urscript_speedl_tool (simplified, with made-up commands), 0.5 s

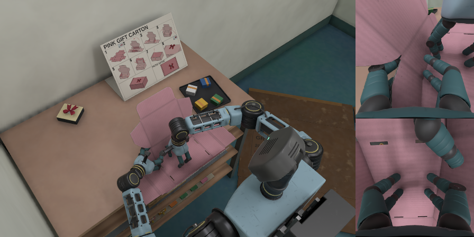R 20 1255 742, 0 100 0, -61 0 79, 50, tips 19 -35 131, 19 31 130, -19 29 130, -19 -34 131. L -82 1238 749, 40 41 82, 86 15 -49, 33, tips 19 25 131, 19 -24 131, -19 -25 131, -19 26 131. Base. Camera 2072, 1 79 61, 100 -2 0

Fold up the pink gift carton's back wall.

right: speedl(in_tool([-0.053, -0.009, -0.060, 0.02, 0.28, 0.00]), a=5)
right: rq_move(74)
right: set_thumb([0.000, -0.030, 0.001])
right: set_index([0.000, 0.031, 0.001])
right: set_middle([0.000, 0.031, 0.000])
right: set_ring([0.000, -0.030, 0.000])
left: speedl(in_tool([-0.002, -0.002, 0.001, 0.00, 0.00, 0.00]), a=5)
left: rq_move(180)
left: set_thumb([0.000, 0.000, 0.000])
left: set_index([0.000, 0.000, 0.000])
left: set_middle([0.000, 0.000, 0.000])
left: set_ring([0.000, -0.002, 0.001])
set_base([0.000, 0.000, 0.000])
